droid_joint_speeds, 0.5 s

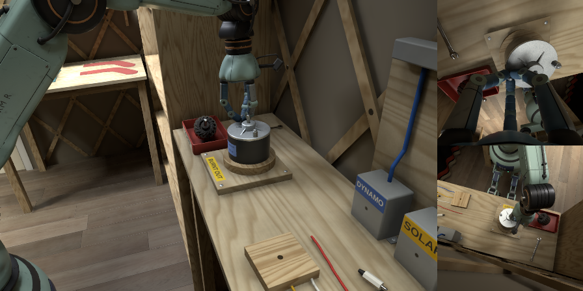R joints -23 26 68 -9 78 159, 520 192 124, -1 -9 -100, -69 -72 7, 4, tips 0 -10 146, 10 3 146, -9 6 146. Torso joints 151. Base. Camera 286 -496 442, 21 85 -48, 96 -27 -6

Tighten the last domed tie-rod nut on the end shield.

[0.00, 0.00, 0.00, 0.00, -0.01, -0.03, 0.96, 0.000, -0.041, 0.022, 0.051, 0.020, 0.032, -0.046, 0.035, 0.034, 0.000, 0.000, 0.000, 0.000]
